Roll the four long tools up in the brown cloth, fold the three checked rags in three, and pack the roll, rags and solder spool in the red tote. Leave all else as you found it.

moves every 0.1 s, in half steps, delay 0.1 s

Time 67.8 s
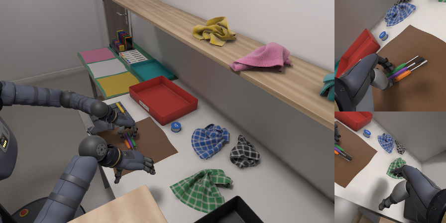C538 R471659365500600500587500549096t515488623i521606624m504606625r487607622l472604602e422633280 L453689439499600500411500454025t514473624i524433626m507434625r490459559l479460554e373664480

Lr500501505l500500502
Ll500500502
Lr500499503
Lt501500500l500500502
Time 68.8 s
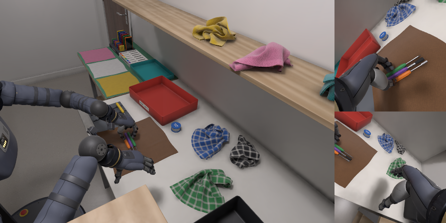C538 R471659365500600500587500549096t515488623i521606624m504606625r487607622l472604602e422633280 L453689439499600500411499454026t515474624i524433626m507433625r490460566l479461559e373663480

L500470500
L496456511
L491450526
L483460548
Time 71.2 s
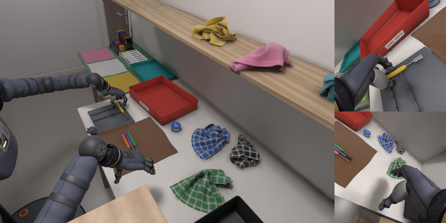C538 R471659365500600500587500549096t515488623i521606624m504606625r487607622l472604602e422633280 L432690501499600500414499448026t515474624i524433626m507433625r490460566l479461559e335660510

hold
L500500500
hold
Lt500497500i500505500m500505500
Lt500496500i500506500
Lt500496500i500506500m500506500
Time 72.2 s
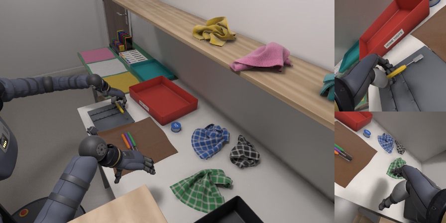C538 R471659365500600500587500549096t515488623i521606624m504606625r487607622l472604602e422633280 L432691501500600500414500448013t515469625i524441626m507441626r490460566l479461559e335660510

Lt500491497i499504498m499504498
Lt501485495i498507497m499506496r500500497l500500497
Lt502481494i497509497m499508496
Li498509497
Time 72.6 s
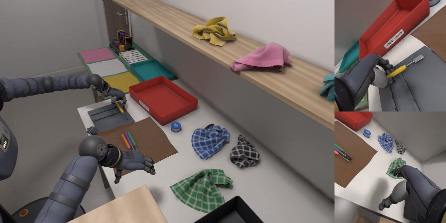C538 R471659365500600500587500549096t515488623i521606624m504606625r487607622l472604602e422633280 L432691501500600500414500448010t515468624i524442626m506442626r490460565l479461559e335660510

Lm500509496r500500497l501499498
Ll501499498
Lr500500497l501499498
Lr500500497l500500498
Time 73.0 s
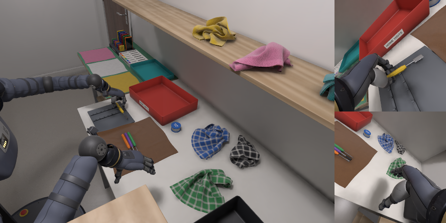C538 R471659365500600500587500549096t515488623i521606624m504606625r487607622l472604602e422633280 L432691501500600500414500448009t515467624i524443626m507443625r491460561l479460555e335660510

L500498500
L500486500t501483494m499508496r500499497l500500498
L500470498
L502454491
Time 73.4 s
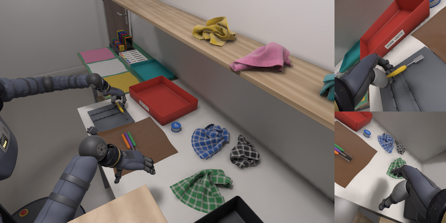C538 R471659365500600500587500549096t515488623i521606624m504606625r487607622l472604602e422633280 L432689501500600500414500448009t515467624i524443626m507443625r491460558l479460553e335659510

L507448482i498509496r499499499l500499499
L515456461
L521470439
L525484426500502502500r500499499
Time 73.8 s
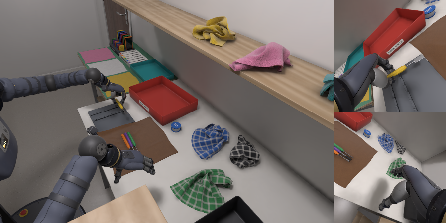C538 R471659365500600500587500549096t515488623i521606624m504606625r487607622l472604602e422633280 L434679494500600500414500448009t515467624i524443625m507443625r490459557l479459552e340657509

L526494422
L526500422500502500500
L524502424500504500500
L524502424e547502469
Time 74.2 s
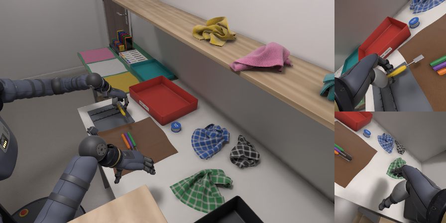C538 R471659365500600500587500549096t515488623i521606624m504606625r487607622l472604602e422633280 L440678477499600500414499450009t515467624i524443625m507443625r490458556l478458551e352658503

L524502422500502500500e547500467
L522502423500502498500
L522502423500504500500
L522504425
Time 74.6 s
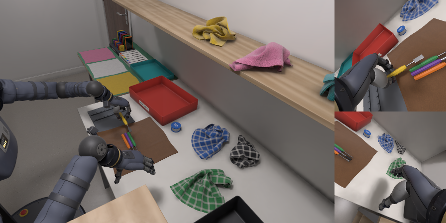C538 R471659365500600500587500549096t515488623i521606624m504606625r487607622l472604602e422633280 L445678460500600500413500451009t515467624i524443625m507443625r490458556l478458551e362659495

L521506429500502500500
L519508437500502498500
L514512446
L511522461498502500500
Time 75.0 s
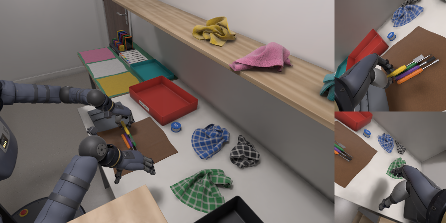C538 R471659365500600500587500549096t515488623i521606624m504606625r487607622l472604602e422633280 L450680445500600500412500453009t515467624i524443625m507443625r490458556l478458551e371660486

L507532472
L505532483
L504528487e499506494
L502520491
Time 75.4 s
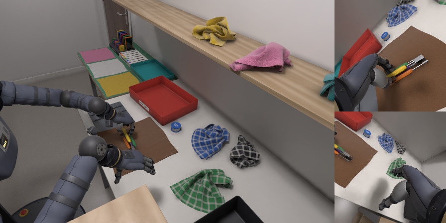C538 R471659365500600500587500549096t515488623i521606624m504606625r487607622l472604602e422633280 L452686439499600500411499454009t515467624i524443625m507443625r490458556l478458551e373663481

L501514494
hold
L500502500
hold
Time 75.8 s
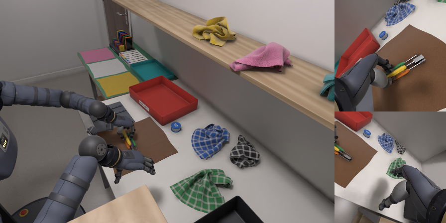C538 R471659365500600500587500549096t515488623i521606624m504606625r487607622l472604602e422633280 L452689438499600500411499454009t515467624i524443625m507443625r490458556l478458551e373664480

Lt503483494r500499500
Lt502487496i498507498m499506497
Lt501496499i499502499m500502499
Lt500501500i500499500m500499500r500501500
Lt500502500i500498500m500498500
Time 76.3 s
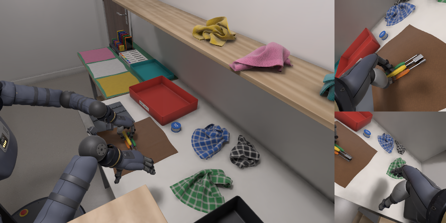C538 R471659365500600500587500549096t515488623i521606624m504606625r487607622l472604602e422633280 L452689438499600500411499454011t515468624i524442626m507442625r490457556l478458551e373664480

Lt500503500i500497500m500497500
Lt500504500i500496500m500496500
Lt500510500i500488500m500488500r500500503l500501501
Lt500507500r500501504l500502505
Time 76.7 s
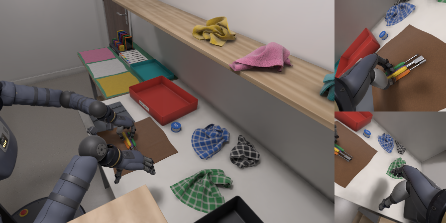C538 R471659365500600500587500549096t515488623i521606624m504606625r487607622l472604602e422633280 L452689438499600500411499454018t515472624i524438626m507438625r490458556l478458551e373664480

Lr500501507l500501504
Ll500501503
Lr500500504l500500502
hold
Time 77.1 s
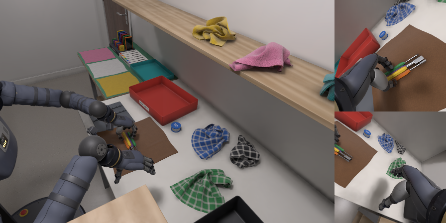C538 R471659365500600500587500549096t515488623i521606624m504606625r487607622l472604602e422633280 L452689438499600500411499454034t515478624i524428626m507428625r490460563l478460556e373664480

Lr500500502l500500502
hold
Ll500500502
L500498500l501501502
L500496500
hold
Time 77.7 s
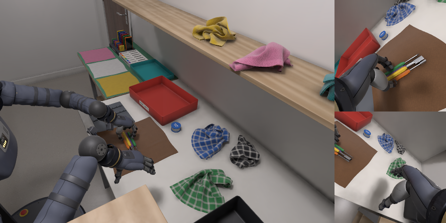C538 R471659365500600500587500549096t515488623i521606624m504606625r487607622l472604602e422633280 L452689438499600500411499454034t515478624i524428626m507428625r490460566l478461559e373664480

hold
hold
R494500509t500508501i500492501m500492500r500492500l500494503 L500492500
R488500521500498500500t500512501i500488501m500488500r500488500l500491505 L500482500
R480502532500496500500t500512501i500487501m500488500r500488500 L500470500
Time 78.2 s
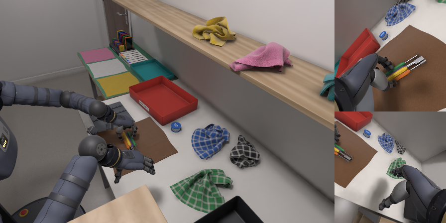C538 R471659365500600500587500549096t515489624i521604625m504605625r487605622l472603603e422633280 L452688438499600500411499454034t515478624i524428626m507428625r490460566l479461560e373663480

R473506542500494500500t500512500i500489500m500488500r500488500l501494503 L498464500
R468510549500492500500t500512500i500489500m500488500r500488500l501492503 L483466505
R467514553500492500500t500513500i500489500m500488500r500488500l501490502 L467472510
R467518553500492500500t500512500i500489500m500488500r500488500l500489501 L459480512
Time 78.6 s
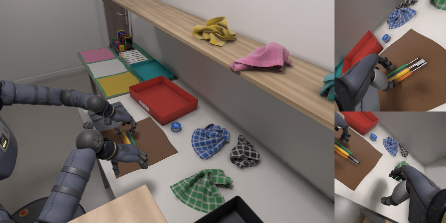C538 R465660374500600500585500553068t515506624i521587626m504589625r488589622l472593608e426635286 L450681439499600500411499454034t515478624i524428626m507428625r490460566l479461560e374661481

R469524553500492500500t500511500i500488500m500488500r500488500l500488500 L456488512
R471530550500492500500t500509500i500495500m500495500r500495500l500489500 L453496511500504500500
R470534548500492500500t500502500i500495500m500495500r500495500l500495500 L453502511500508500500
R472538546500490500500t500502500i500497500m500497500r500497500l500496500 L453506511500510502500
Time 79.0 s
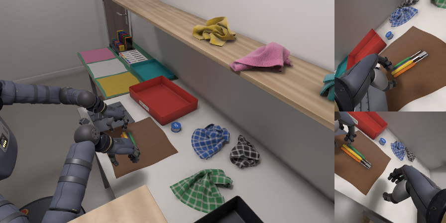C538 R458665386500600500582500558040t515519624i521574626m504575625r488575622l473578609e431639294 L441678441500600500411500455034t515478624i524428626m507428625r490460566l479461560e370662486

R476542543500490500500t500501500m500498500 L453510511500510502500
R482544536500492500500t501512498i500493499m500497499 L457512508500510500500e467506529
R485544529t500503500i500498500m500499500e506518519 L460514505500508500500
R490540522t500499500i500501500 L468514504500506500500
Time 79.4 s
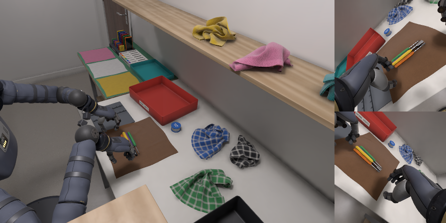C538 R453674395500600500577500563034t515523624i521570626m504572625r488572622l473574609e433645300 L431680443500600500408500462034t515478624i524428626m507428625r490460566l479461560e362664492

R495534515 L476514502500506500500
R496528509t500497500 L482512503500504502500
R497520505 L488508502500502502500
L494504501500502500500
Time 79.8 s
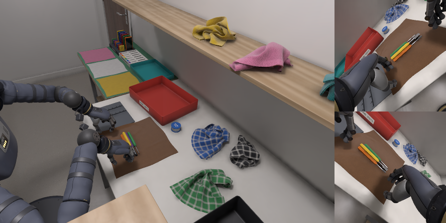C538 R451682399500600500577500563034t515522624i521571626m504571625r488572622l473574609e433648303 L425683444499600500406500466034t515478624i524428626m507428625r490460566l479461560e357666495

R500502500
hold
hold
R498510500 L500510500
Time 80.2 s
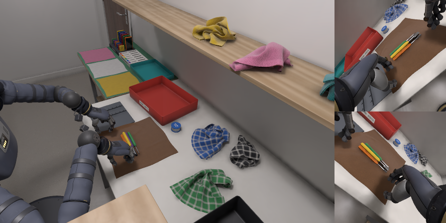C538 R451684399500600500577500563034t515522624i521571626m504571625r488572622l473574609e433649303 L424683444499600500406500466034t515478624i524428626m507428625r490460566l479461560e356666496

R498520498 L500520500
R498528498 L500528500
R500530498 L500530500
R498524500 L500526500
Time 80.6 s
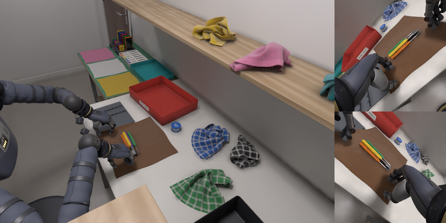C538 R451688399500600500577500564034t515522624i521571626m504571625r488572622l473574609e432651303 L424688444499600500406499466034t515478624i524428626m507428625r490460566l479461560e354668496

R498518500 L500518500
L500510500
R500502498
hold
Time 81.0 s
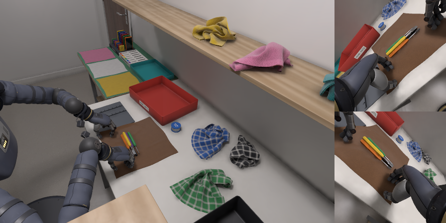C538 R451692399500600500577500564034t515522624i521571626m504571625r488572622l473574609e432652302 L424692444499600500406499466034t515478624i524428626m507428625r490460566l479461560e352670495

R500500500
hold
R500502500
R500506500 L500502500
R500506500 L500504500
R500506500 L498504500
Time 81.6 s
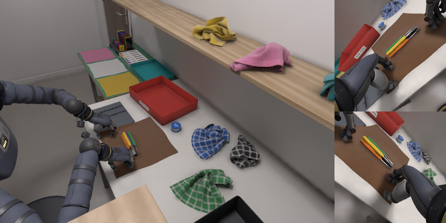C538 R451692399500600500577500564034t515522624i521571626m504571625r488572622l473574609e431653302 L424692444500600500406500466034t515478624i524428626m507428625r490460566l479461560e352670495

R500506500
R500506500 L500502500
R500508500 L500504500
hold
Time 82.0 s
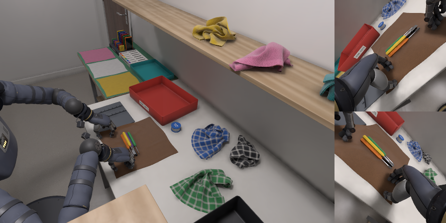C538 R451693399500600500577500564034t515522624i521571625m504571625r488572622l473574609e431653302 L424692444500600500406500466034t515478624i524428626m507428625r490460566l479461560e352670495

hold
Ri500501500
Rt500501501m500501500
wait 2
L502504500
R500508498 L502506500
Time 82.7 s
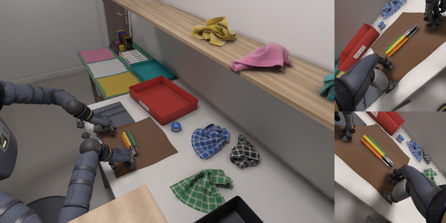C538 R451693399500600500577500564035t515522625i521571625m504572625r488572622l473574609e431653302 L424693444500600500406500466034t515478624i524428626m507428625r490460566l479461560e352670495

R500506498 L502508500
hold
hold
R500508500t500499500 L500506500
hold
hold
Rt501499500
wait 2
Rt500505500i500495500m500495500r500495500l500495500 Lt500495500i500505500m500505500
hold
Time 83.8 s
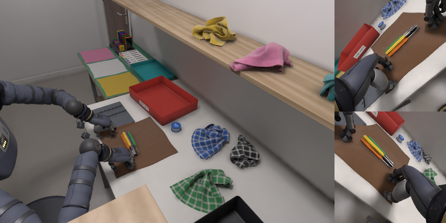C538 R451693399500600500577500564034t515523624i521572625m504572625r488572622l473574609e431653302 L424693444500600500406500466034t515478624i524429625m506429625r490460566l479461560e352670495

Ri500495500m500495500r500495500l500495500 Lt500495500i500505500m500505500
Rt501505500i500495500m500495500r500495500l500495500 L500508502t500495500i500505500m500505500
Rt501505500i500495500m500495500r500495500l500495500 Li500505500m500505500
Rt501505500i500495500m500495500r500495500l500495500 L500508500t500496500i500506500m500505500
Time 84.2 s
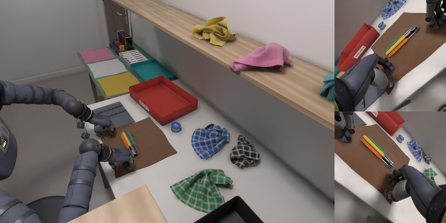C538 R450693399500600500577500564024t515527625i521566626m504565625r488565622l472567609e431653302 L424693444500600500406500466023t515472624i524434626m506435625r490460566l479461560e352670495

Rt500505500i500494500m500495500r500495500l500495500 Lt500496500i500506500m500505500
Rt500505500i500494500m500495500r500495500l500495500 Lt500495500i500506500m500505500
Rt500506500i500494500m500495500r500494500l500495500 Lt500495500i500506500m500505500
R502506500t500506500i500493500m500495500r500494500l500495500 Lt500495500i500507500m500505500
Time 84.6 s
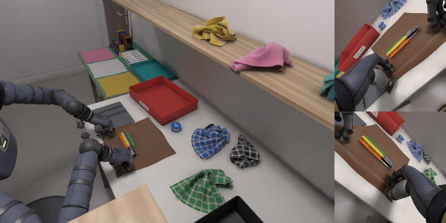C538 R450693399500600500577500564013t515531625i521559626m504559625r488559622l472561609e431653302 L424693444500600500406500466012t515468624i524440626m507441625r490460566l479461560e352670495

Rt500506500i500493500m500495500r500494500l500495500 Lt500495500i500507500m500505500
R502508500t500506500i500493499m500495500r500494500l500495500 Lt500495500i500507499m500505500
Rt500506500i500492499m500495500r500494500l500495500 L498506500t500495500i499508499m500506500
Rt500507499i500493498m500495500r500494500l500495500 Lt500495500i499507498m500506500
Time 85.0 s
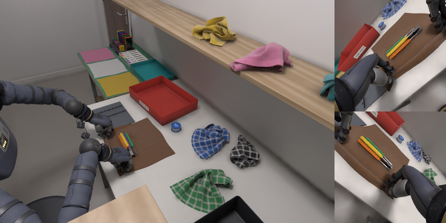C538 R451693399500600500577500564001t514537625i521552626m504553625r487551622l472555609e431653302 L424693444500600500406500466000t515462625i524448626m507447626r490460566l479461560e352670495

Rt501503499m500495499l501495500 L500508502t500494500m500506500
R502508500t501511497i499494498m500498499 Lt501491498m499504498
Rt503525491i498488495m500494497 Lt502477491i496510496m498511494r500500498l500499498
Rt505537483i497482492m501492495 Lt504465483i494516493m497517490r500500497l501500497
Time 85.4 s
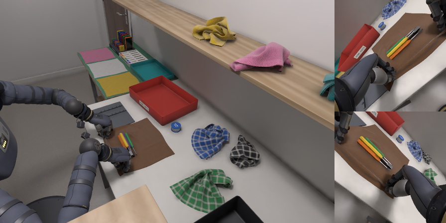C538 R451693399500600500577500564000t514537625i521550626m504550626r487547622l473549609e431653302 L424693444500600500406500466000t515462626i525450626m507449627r490460566l479461560e352670495

Rt505539480i497479490m501490495 Lt505461479i493519491m498519488
Rm501490494 Lt505462480r500500497l501500497
L500508500r500500497
Rt506538480 Ll500500498
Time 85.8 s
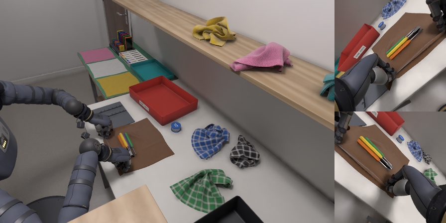C538 R450693399500600500577500564000t514540625i522550626m503551626r488546622l473549609e431653302 L424693444500600500406500466000t515460625i525451625m507449626r491460562l479461556e352670495

Lr499500497l500500498
Ll500500498
Ri496479490 Lr500499497l500499498
R502508498 Lr500499498l500499498
Lr500499498
Lr500499499l500499499
Ll500499499
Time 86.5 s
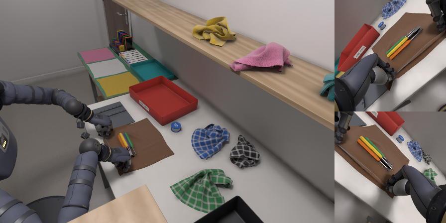C538 R450693399500600500577500564000t514540625i522550625m502551625r488546622l473549609e431653302 L424693444500600500406500466000t515460625i525451625m506449626r490459557l479460552e352670495

L500510500r500499499
Lr499499499l500499499
L500508500r499499499
hold
Lr500499500
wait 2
R504504497498498502500 L500504502498500502500
R504498499497498505500 L502498502497500505500
R506488501497500505500 L504488501497500507500
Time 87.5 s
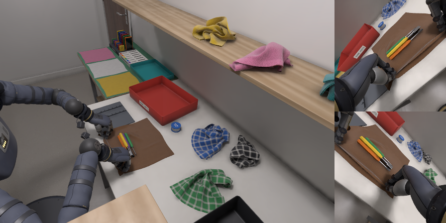C538 R450693399499600500577501564000t514540625i522550625m502551625r488546622l473549609e431653302 L424693444500600500406499466000t515460625i525451625m506449626r490457556l478458551e352670495

R506480501495500507500 L505480503496500509500
R507476503496500509500 L507478505494500509500
R511476504494500509500 L511478506494500509500
R513480506494500509500 L514478508496500511500
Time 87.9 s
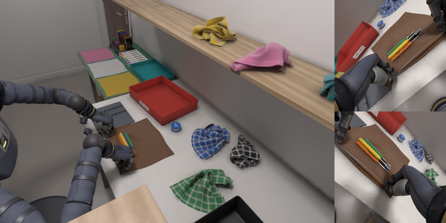C538 R452689399494600497576507564000t514541625i522550625m502551625r488546622l473549609e433651305 L425689445493600496406492466000t515460625i525451625m506449626r490457556l478458551e355668495

R516482509494500511500 L514480510496500511500
R516482509494500511500 L516482509494500509500
R518484509494500509500 L516486511494500509500
R520486510494500509500 L519486513494500509500
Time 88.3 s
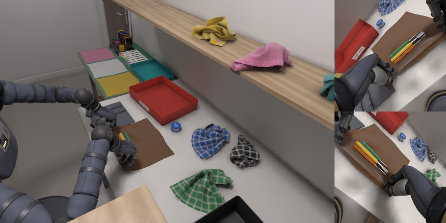C538 R454685401486599492575516564000t514541625i522550625m502551625r488546622l473549609e436648310 L428685446485599492407483467000t515460625i525451625m506449626r490457556l478458551e359665494

R521488512496500509500 L521488512494500509500
R523490512494500509500 L523492512494500511500
R523494512494500511500 L523494512494500511500
R523498514494500511500 L523498514496500509500
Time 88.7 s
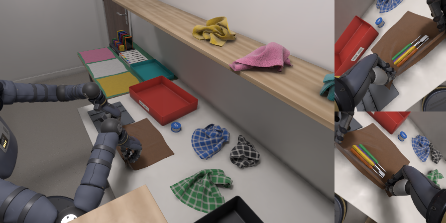C538 R459682403478597487574525563000t514541625i522550626m502551625r488546622l473549609e438646316 L433682449477597487409474468000t515460625i525451625m506449626r490457556l478458551e363663493

R523500514494498509500 L523500514496500509500
R523504514494500509500 L523502514494500509500
R525504514496500509500 L523504514494500509500
R525504514496500509500 L523504514494500509500
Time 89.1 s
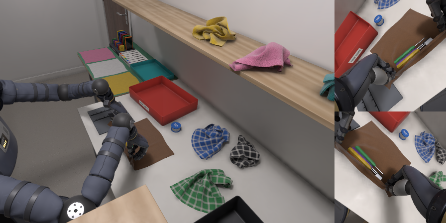C538 R464682406470594483571534561000t514541625i522550626m502551625r488546622l473549609e440645323 L437682452470594483411466469000t515460625i525451625m506449626r490457556l478458551e366660491

R523506514494500509500 L525506514496500509500
R523510512494500509500 L525510514496500511500
R525514514494500509500 L523514514494500509500
R523516514496500509500 L521516514495500507500
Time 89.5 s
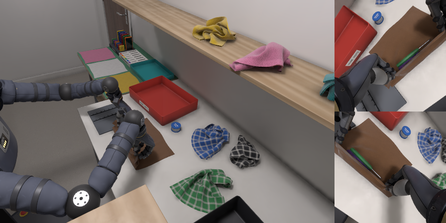C538 R469683409463590479568542560000t514541625i522550626m502551625r488546622l473549609e441644331 L443683454463590479414458471000t515460625i525451625m506449626r490457556l478458551e371658488

R521516512497500507500 L519518513495500507500
R516516507497500505500 L516516509497500507500
R511514504496500503500 L511514506499500504500
R509512504498500502500 L509510504
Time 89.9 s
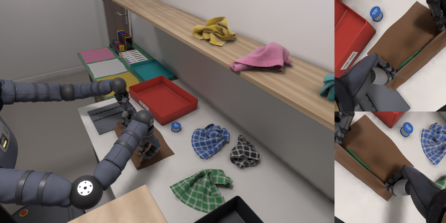C538 R473687412458587476566548558000t514541625i522550626m502551625r488546622l473549609e441644338 L447687457457587475417451472000t515460625i525451625m506449626r490457556l478458551e374656485

R507508503 L505508505
R502504502 L503504504500500500500
hold
hold
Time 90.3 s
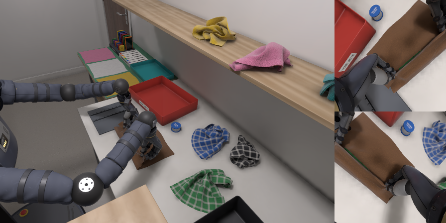C538 R474689413457587475565549558000t514541625i522550626m502551625r488546622l473549609e441644340 L448689458456587475417451473000t515460625i525451625m506449626r490457556l478458551e374656485

hold
R504500501 L503502504
R509502502 L505502505
R511504506 L510504508
R516506507 L514506510
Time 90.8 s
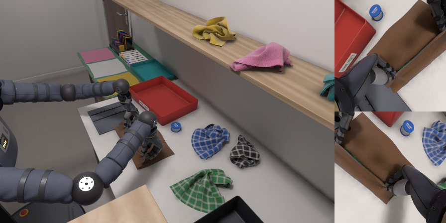C538 R475689413457587475565549558000t514541625i522550626m502551625r488546622l473549609e441644341 L449689458456586475418451473000t515460625i525451625m506449626r490457556l478458551e375656484

R518510507 L516510509
R516510507 L514510510
R513510506 L512510508
R511510504 L509510506500500500500
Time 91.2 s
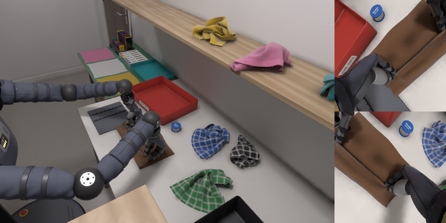C538 R478691415457587475565549558000t514541625i522550626m502551625r488546622l473549609e441644345 L452691460456586475418450473000t515460625i525451625m506449626r490457556l478458551e376655483

R507508503 L507508505
R504506501 L505506503
hold
hold
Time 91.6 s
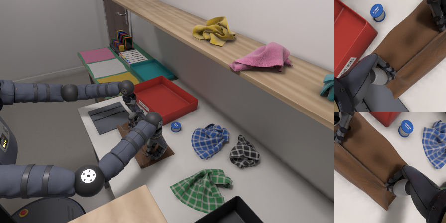C538 R480693416457587475565549558000t514541625i522550626m502551625r488546622l473549609e440644347 L454693461456586475418450473000t515460625i525451625m506449626r490457556l478458551e377655482

R502500500t506536481r500501500 Li493516492
Rt504526488i497488494m502496497r500505500l499504501 L500500502t503474487i495509495m499511492r500501502l500501501
R500498500t502504496i499503499m501506499r500510500l498510501 Lt501495496i498496499m500497497r500502506l501502505
R500496498t501488500i499514500m501512500r499520502l499516500 L498498500t500511499i499490499m499487499r500502505l500501506
